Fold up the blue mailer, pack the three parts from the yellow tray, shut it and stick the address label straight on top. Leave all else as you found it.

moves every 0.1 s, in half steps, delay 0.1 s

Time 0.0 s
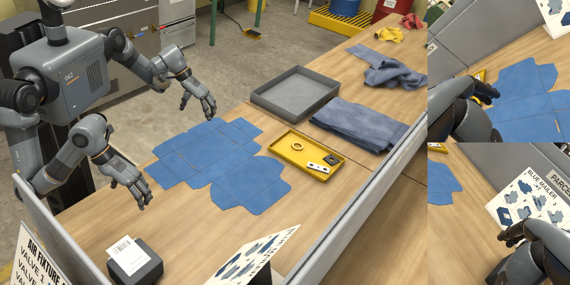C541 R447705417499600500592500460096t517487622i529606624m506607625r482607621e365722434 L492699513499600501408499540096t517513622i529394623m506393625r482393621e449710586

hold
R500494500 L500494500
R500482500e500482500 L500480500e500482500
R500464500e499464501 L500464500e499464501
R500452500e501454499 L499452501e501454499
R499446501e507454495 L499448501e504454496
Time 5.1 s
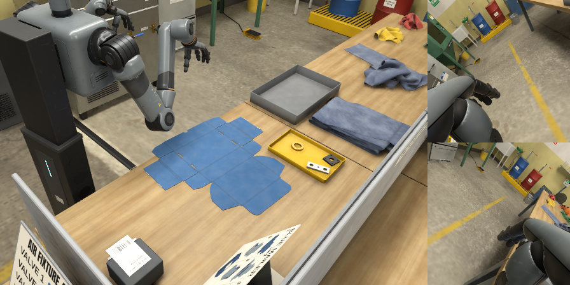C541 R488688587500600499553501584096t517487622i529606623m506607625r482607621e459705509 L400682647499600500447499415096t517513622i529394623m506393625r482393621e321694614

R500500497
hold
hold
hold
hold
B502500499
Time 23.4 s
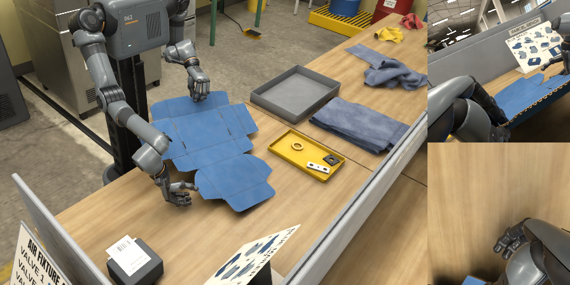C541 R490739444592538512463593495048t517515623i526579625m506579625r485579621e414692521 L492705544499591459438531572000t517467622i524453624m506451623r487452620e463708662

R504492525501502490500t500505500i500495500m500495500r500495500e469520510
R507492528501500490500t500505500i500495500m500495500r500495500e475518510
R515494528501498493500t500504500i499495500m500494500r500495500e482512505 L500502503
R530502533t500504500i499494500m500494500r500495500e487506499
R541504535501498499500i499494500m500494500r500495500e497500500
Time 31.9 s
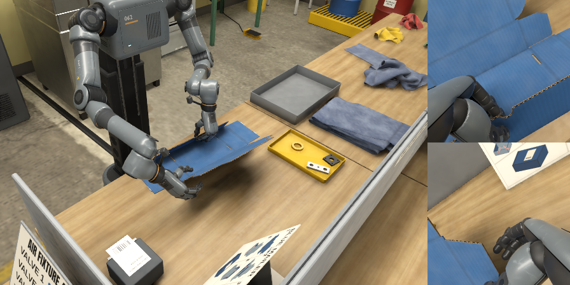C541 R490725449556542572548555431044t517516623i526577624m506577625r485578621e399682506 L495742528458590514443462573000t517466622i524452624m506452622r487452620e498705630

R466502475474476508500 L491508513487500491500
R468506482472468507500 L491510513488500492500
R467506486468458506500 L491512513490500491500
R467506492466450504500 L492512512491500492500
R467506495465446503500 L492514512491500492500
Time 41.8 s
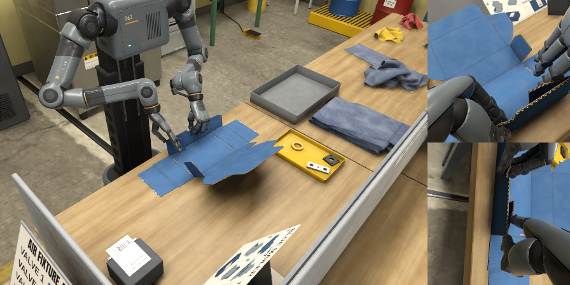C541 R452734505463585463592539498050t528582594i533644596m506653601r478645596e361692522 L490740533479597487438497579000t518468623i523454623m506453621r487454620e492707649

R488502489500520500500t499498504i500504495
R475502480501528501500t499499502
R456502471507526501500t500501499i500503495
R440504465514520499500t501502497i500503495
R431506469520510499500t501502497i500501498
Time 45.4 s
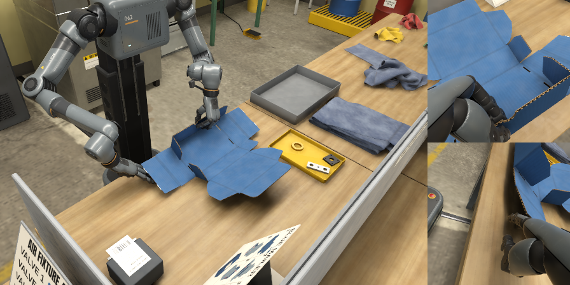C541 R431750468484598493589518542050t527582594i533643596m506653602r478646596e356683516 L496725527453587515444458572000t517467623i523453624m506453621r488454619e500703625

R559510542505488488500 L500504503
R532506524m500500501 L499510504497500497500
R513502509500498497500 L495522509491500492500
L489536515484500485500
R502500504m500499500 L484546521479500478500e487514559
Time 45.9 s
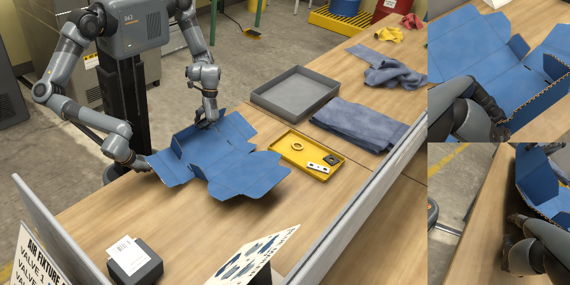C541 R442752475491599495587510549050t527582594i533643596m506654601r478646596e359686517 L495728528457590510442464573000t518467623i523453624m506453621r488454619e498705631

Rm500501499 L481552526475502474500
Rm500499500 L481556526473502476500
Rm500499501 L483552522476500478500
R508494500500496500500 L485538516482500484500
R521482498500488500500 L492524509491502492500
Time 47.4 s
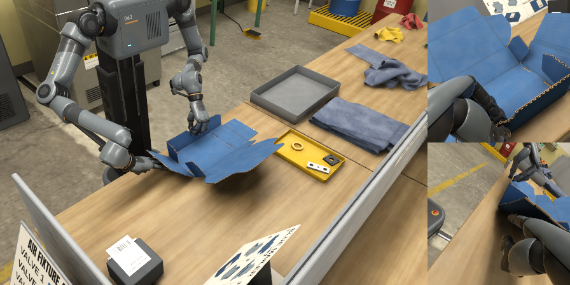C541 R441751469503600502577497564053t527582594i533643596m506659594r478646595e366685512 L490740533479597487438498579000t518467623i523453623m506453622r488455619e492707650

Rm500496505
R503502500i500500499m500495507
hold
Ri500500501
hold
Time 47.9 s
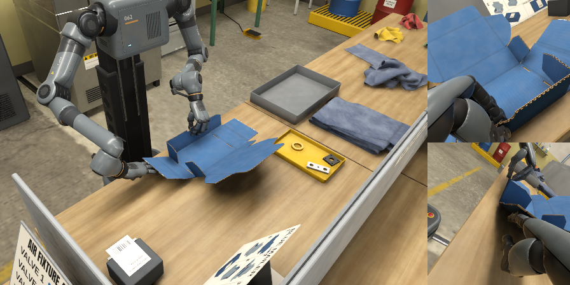C541 R440752468505600503577494563050t527582594i533643596m506653601r478646595e366685513 L490740533479597487438498579000t518467623i523453623m506453622r488455619e492707650

L502518504499500499500t501485495i499510495
L500514506491498492500t500497499i500502499
Ri500500499 L499512507485496487500t500501500i500499500m500499500r500499500
Ri500501499 L499508507482496484500t500501500i500498500m500498500r500498500
Ri500500499r500501498 L499504507481496483500t500501500i500497500m500497500r500497500
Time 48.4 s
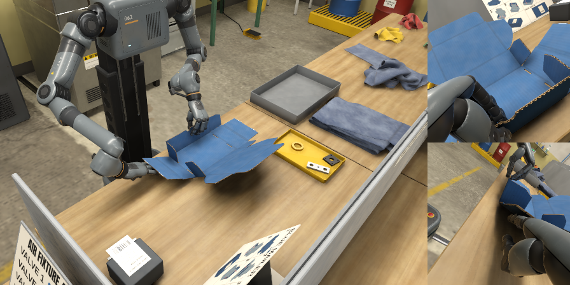C541 R440752468505600504577494563050t527582594i533643597m506653601r478646595e366685513 L490741534486597479437508577001t518470623i524452623m506452622r488454619e489707655

L499498507481496485500t500502500i500497500m500497500r500497500
Ri500499501 L496496507482498487500t500506500i501487501m500488501r499493500
Rr500503496 L496496507487500488500t499511500i502481501m500482502r498482502
L495486509491500492500t499511501i501486501r498478502
L489460515494500497500t499506500i501487500m500487501e497500506
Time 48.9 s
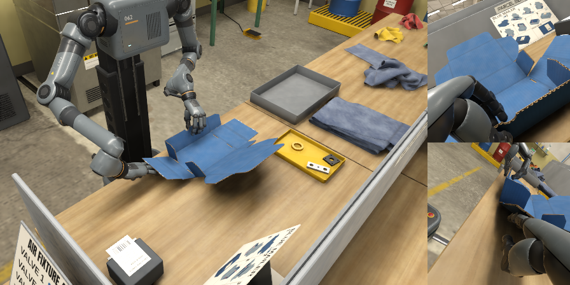C541 R440752468505600504577494563050t527582594i533643597m506653601r478646596e366685513 L489739535499593464438527574025t517478623i525436624m506437623r486440620e484707661

Rr500501498 L490438517t500501500i501493500m500493501r499491500e504500501
L497430516500500503500t500498500e508500494
L522434515501502511500r500498500
Rr500503496 L564448512501508525500m500499500
L598460514502512537500
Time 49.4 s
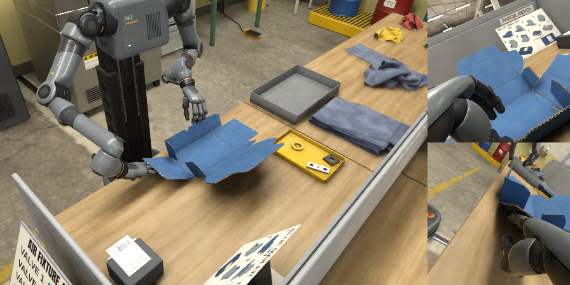C541 R440752467505600504577494563050t527582594i533643597m506653601r478645596e366685513 L492722538490592463438523575036t517480623i526428624m506427625r485427621e490704664

Rr500503497 L618466513501512544500
Rr500501499 L622474511501512547500
Rr500499501 L624480507502510548500
Rr500498503 L626486501502508548500
L627494491499504545500
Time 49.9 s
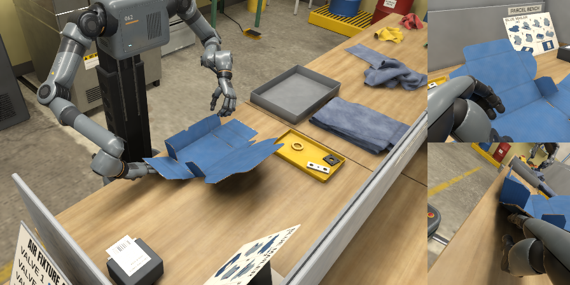C541 R440752468505600503577494563050t527582594i533643597m506653602r478647595e366685513 L523714540450580467441496581036t517480624i526427624m506427625r485427621e515689665

Rr500498502 L625504481498496541500
Rr500500499 L623518471496484537500
Rr500500499 L621528464495472536500
Rr500500501 L617538460495460536500
L610546459495454538500
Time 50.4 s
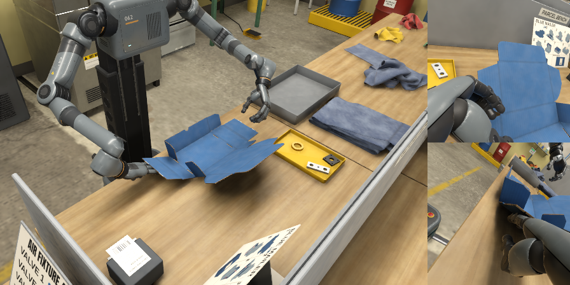C541 R440752467505600503577494563050t527582594i533643597m506653602r478645595e366685513 L553716533432559456435479573036t517480624i526427624m506427625r485427621e523687648

L596550460496452540500
Rr500499500 L576552461502456542500
Rr500501499 L539550460511468548500
Rr500500499 L508544461518480546500
L496530475514492529500
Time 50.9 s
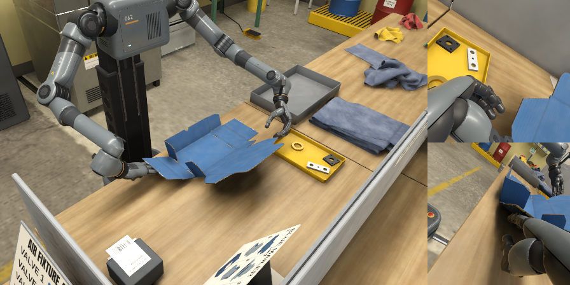C541 R440752468505600503577494563050t527582594i533643597m506653602r478645596e366685513 L572727521433533433428449547036t517480624i526427624m506427625r485427621e524686629

Rr500499501
hold
hold
hold
hold
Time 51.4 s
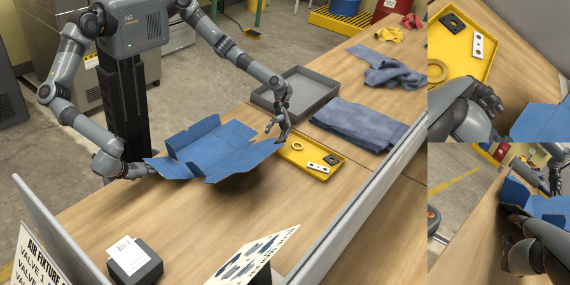C541 R440752468505600503577494563050t527582594i533643597m506653602r478644597e366685513 L571729519432530433431441543036t517480624i526427624m506427625r485427621e524685626

L503506500
hold
hold
hold
L472510480499498507500t500495500i500504500m500505500r500505500
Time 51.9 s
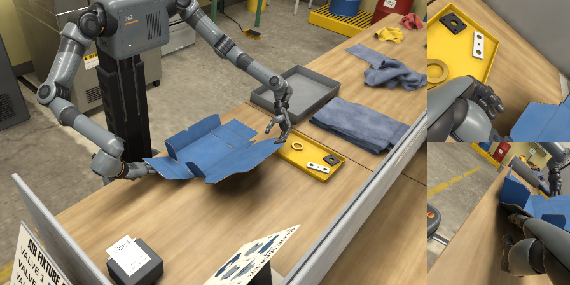C541 R440752468505600504577494563050t527582594i533643597m506653602r478644597e366685513 L571729519432530433431441543036t517480624i526427624m506427625r485427621e524685626

L443516459498498514500
L430520452498502517500t500495500i500504500m500505500r500505500
L434520459499504516500t500496500i500504500m500505500r500505500
L453518474499504510500t500496500i500504500m500505500r500505500
L473512489499502507500t500496500i500504500m500505500r500505500
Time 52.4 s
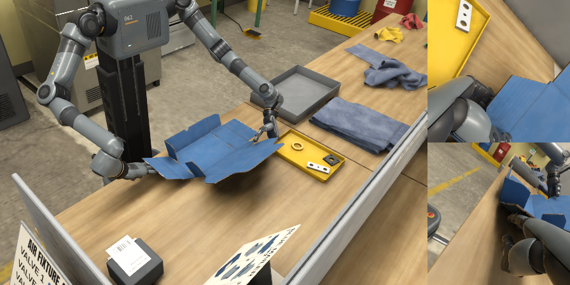C541 R440752467505600504577494563050t527582594i533643597m506653602r478644597e366685513 L555733509428521434440434544022t517473624i525434624m506435625r486435621e519689622

L489506498499502504500t500496500i500504500m500505500r500505500
L496502502499502499500t500496500i500504500m500505500r500505500
L500500503498502496500t500496500i500504500m500505500r500505500
L502500504498502496500t500496500i500504500m500505500r500505500
L502498504497504494500t500496500i500504500m500505500r500505500
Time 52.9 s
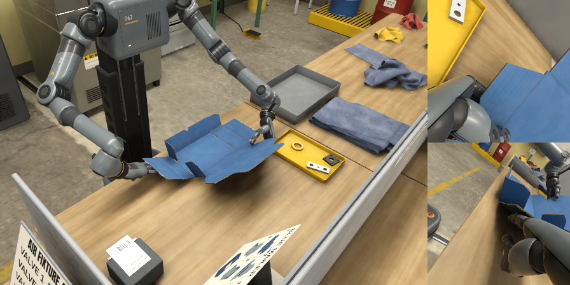C541 R440752467505600504577494563050t527582594i533643597m506653602r478644597e366685513 L553733508427521435440434546009t517467624i525440624m506442625r487443621e518690622

L500498503495504493500t500495500i500504500m500505500r500505500
L499496504494504492500t500495500i500505500m500505500r500504500
L495492509491506489500t500495500i500505500r500503500
R501500501 L491486513488508484500t500500499i500505500m500501499
R504500501499500501500 L488482516485510475500t501494498i500503499m500503499r500504500
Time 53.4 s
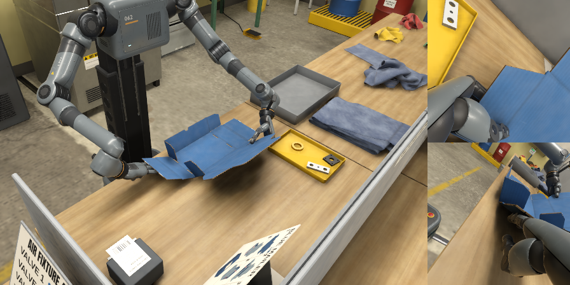C541 R440752467505600504577494563050t527582594i533643597m506653602r478644597e366685513 L552731510426524437436444553000t517463624i524445625m506447625r487448621e517692626

L484480521482512473500t502482493i499508496m500506497
R504500504 L483480522480512471500t504472488i499513494m500508496
R504500504 L483484522480510471500t504471486i499515493m500508495r500505498
R506498505499500501500 L480486522477508471500t504472487m500509495r500506497
R507498504 L478490524477506471500
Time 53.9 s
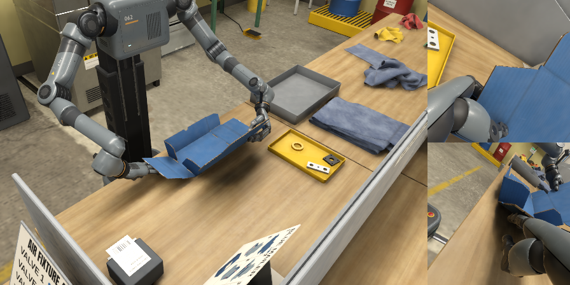C541 R441752468503600503578496563050t527582594i533643597m506653602r478644597e366685512 L546725516429533438430477568000t517460623i524445624m506448625r487452621e513696636

R507498504499500501500 L477496528479504473500i499516492e476518541
R507498507499500501500 L476500529478502474500
R509498508497500503500 L473500530476502473500
R509498508497500503500 L473502530476502473500
R510496509497500503500 L474506528478500474500
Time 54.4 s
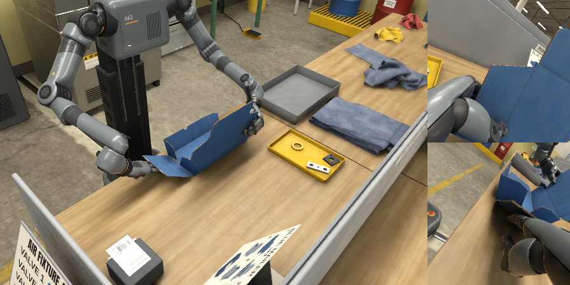C541 R443751469502600501578498563050t527582594i533643597m506653602r478644597e367685512 L540724522436537432429508570000t518460623i524445624m506448625r487452621e505701647

R513494515495502506500 L481508521484500482500
R517488520492502509500 L489510515491500489500
R524478527492502512500 L495510509
R531468534491498513500m500500499
R537464534493486507500m500501499
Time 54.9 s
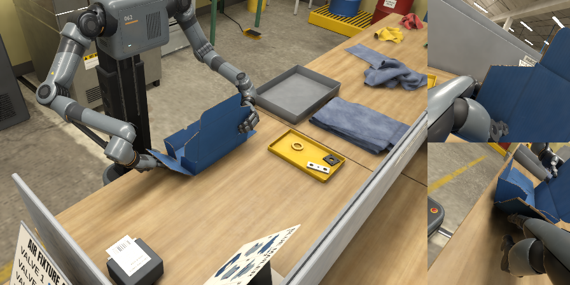C541 R448746474493600494578509562049t527582594i533643597m506652602r478644597e366685512 L537723525441536428430521568000t518460623i524445624m506448625r487452621e500704651

R537466525497478503500m500502498 Lt502474488
R525480514500482500500m500503496
Rm500505493
R504500504m500507491
Rm500508491
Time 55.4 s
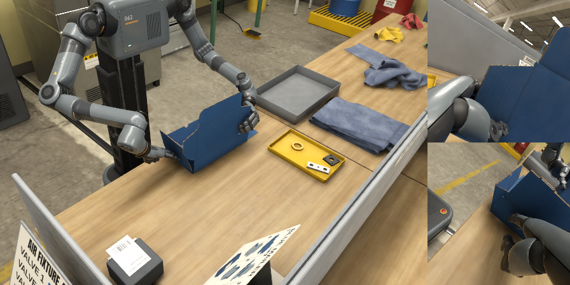C541 R452742477493599492570511571049t527582594i533643597m506652602r478644597e369684510 L537723525441536428430521568000t517460623i524445624m506448625r487452621e500704651

Rm500506494
R504500501m500504495
Rm500502498
R503500506501506499500t496480517i498479517m500462524r503469521
R502496521505526494500t490434530i494448528m500416519r506444524 L500512500
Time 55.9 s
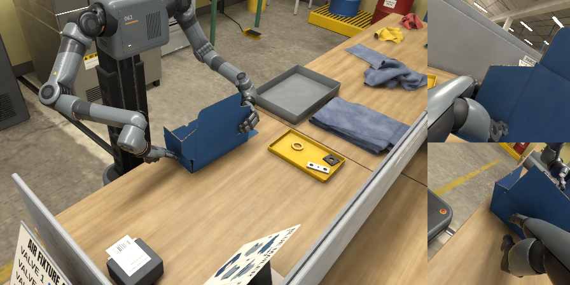C541 R453741478493599493571510570048t527578598i533638602m506647608r479637604e369684510 L537723525440536428430521569000t517460623i524445624m506448625r487452621e500704651

R499492537508544491500t491425526i495458523m500433514r504457517 L500514503501502499500
R495490547509554490500t495441513i498481510m500464497r501485504 L497514503
R494488551511558488500t498464501i500499502m500494497r500504500 L497516503504500498500
R494488551511558488500m500506500 L497516503
R497490551511558488500m500513502e443524581 L497518503
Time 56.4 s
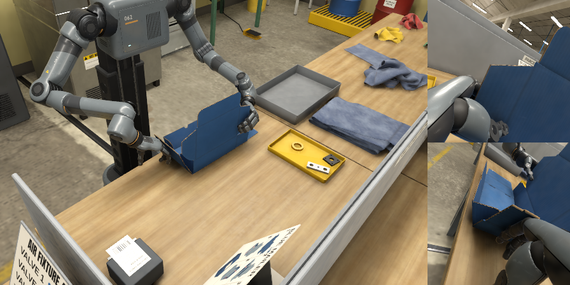C541 R451738490502600503596497528077t517496624i528600625m506579621r483600621e353688524 L536723526441537428431522569000t517460623i524445624m506448625r487452621e500704651

R498490550511558488500m500517503e453528590
R500490548509558490500m500514502 L497520503506500500500
R501492547509556490500m500510501
R503492541508552488500 L496522502
R506494532508546488500 L497522500504502498500
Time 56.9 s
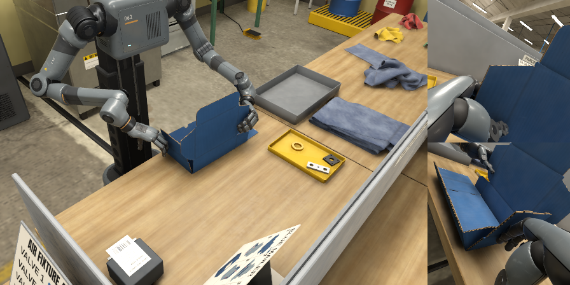C541 R450735502516598507596486475089t517494624i528599625m506599624r483600621e345696549 L536723526442538428431522569000t518460623i524445624m506448625r487451621e499704652

R511498526508538488500 L497524500
R515504519507532490500
R517506510504530490500i500502499
R520506508501528490500
R523506505501526490500 Lt501475488r500506497
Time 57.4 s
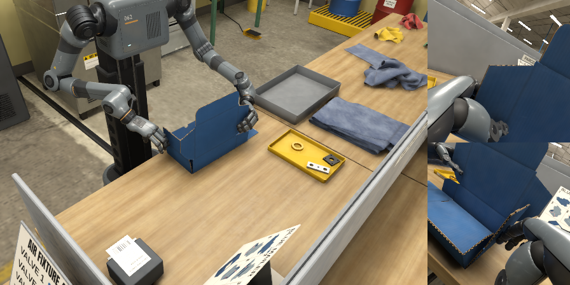C541 R453734506529596504581478445089t517494624i528599625m506600624r483600621e350702570 L536723526442539429431523569000t518459623i524445624m506448625r487451621e499704652

R524508503499526489500
R524508500498524490500i500503500e529506551
R523508499500522492500e519502533
R521508500500520492500e512500522
R518508501498518493500e511500521
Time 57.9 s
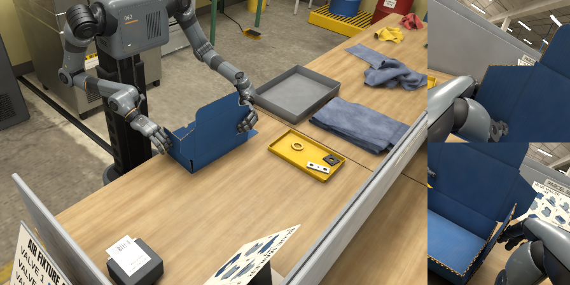C541 R458734506538592496564471429090t517494624i529601625m506600624r483600621e358703583 L536723526442539429431523569000t518459623i524445624m506448625r487451621e499704652

R516506501497514494500i500500499e511500518
Re505500507
hold
hold
Ri500501500
Lt500475489m500510495
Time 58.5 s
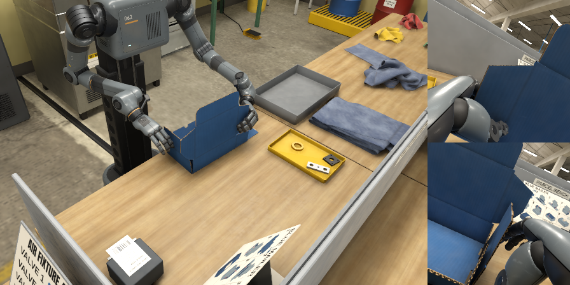C541 R459734506540591492559468425090t517494624i528600624m506600624r483600621e361704587 L536723526442539429431523569000t518459623i524445624m506448625r487451621e500704652

R506504500
R507506498
Ri500501500
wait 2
Re487498488
Re469496466
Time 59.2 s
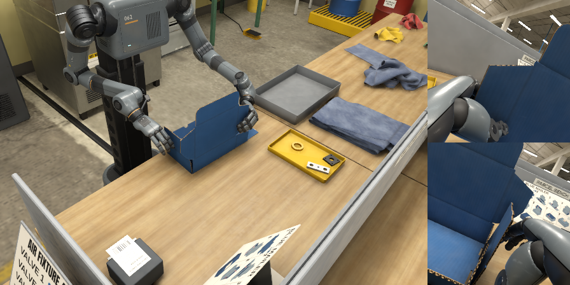C541 R460735506540591492558468425090t517494624i528600625m506600624r483600621e361704586 L536723526442539429431523569000t517459623i524445624m506448625r487451621e500704652

Re451494444
R503504500e446490435
R503504500503500500500e447484433 Lt503473487i499516493r500505498
R504504501e451480429
Ri500500501e454478429
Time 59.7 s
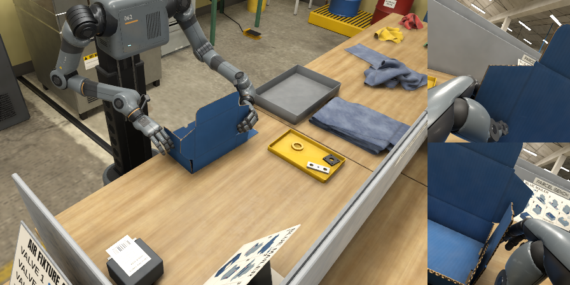C541 R460735506540591493558468425090t517494624i529600624m506600624r483600621e350701571 L536723526442539429431523569000t518459623i524444624m506448625r487451622e499704652

R506506505500506497500e473486465
R512508516502518489500i500499500e509502541 L499522499
R517508526505526483500e534510593
R518508527502526483500i500499500e539506594 L499520501
R518506519501520487500i500499500e528500561
